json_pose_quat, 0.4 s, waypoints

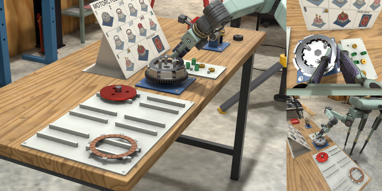R 674 172 94, 69 0 -73, 19 -96 18, 13. Base. Camera -447 1326 626, 69 -61 -40, -66 -75 2
{"arm": {"position": [0.674, 0.172, 0.094], "rotation": [0.051, 0.921, 0.125, 0.366], "gripper": 0.013}, "base": [0.000, 0.000, 0.000]}

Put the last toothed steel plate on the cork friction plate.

{"arm": {"position": [0.674, 0.171, 0.088], "rotation": [0.050, 0.921, 0.124, 0.366], "gripper": 0.028}}
